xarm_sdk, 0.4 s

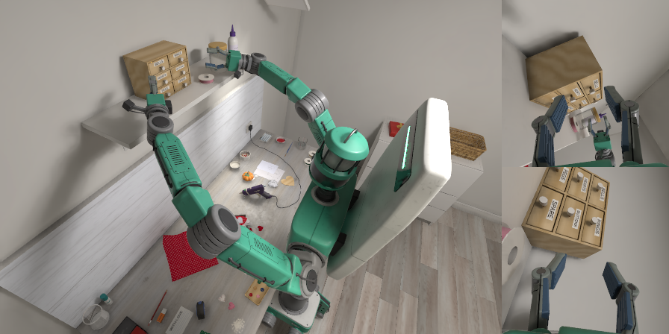R 684 -203 987, 73 66 16, -22 0 98, 53. L 684 117 988, 73 -66 16, -22 0 98, 53. Base. Camera 20 653 1386, 33 -64 -70, -87 -48 3
right.set_servo_cartesian([684.2, -203.1, 986.9, 80.5, 8.4, 130.6])
right.set_gripper_position(391)
left.set_servo_cartesian([684.1, 116.7, 988.1, 80.5, -8.5, 49.5])
left.set_gripper_position(390)
base.move(0.0, 0.0, 0.0)

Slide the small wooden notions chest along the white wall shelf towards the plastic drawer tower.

right.set_servo_cartesian([722.7, -195.6, 983.2, 79.8, 7.8, 126.0])
right.set_gripper_position(428)
left.set_servo_cartesian([724.3, 113.0, 984.8, 79.6, -8.0, 53.0])
left.set_gripper_position(427)
base.move(-0.1, -0.1, 0.0)
